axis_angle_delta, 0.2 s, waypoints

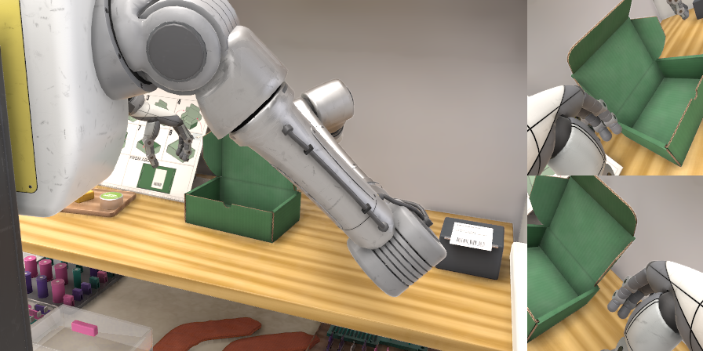R 588 -347 152, 13 2 -99, 98 11 13, 48, tips 13 19 134, 25 83 136, 7 83 135, -12 84 132. L 663 -5 148, 8 -9 -99, -68 72 -12, 55, tips 13 -15 134, 25 -87 135, 7 -87 135, -12 -87 132. Base. Camera -566 -444 540, 93 16 -31, 18 -98 3

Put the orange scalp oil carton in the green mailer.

right position: 0.0 -0.1 0.0; rotation: 0.65 0.02 -0.76 0.2; gripper: 4.8; thumb: 0.0 0.0 0.0; index: 0.0 0.0 0.0; middle: 0.0 0.0 0.1; ring: 0.0 0.0 0.0
left position: 2.2 2.2 0.3; rotation: -0.08 -0.10 0.99 8.1; gripper: 5.5; thumb: 0.0 0.0 0.0; index: 0.0 0.0 0.0; middle: 0.0 0.0 0.0
base: 0.0 0.0 0.0
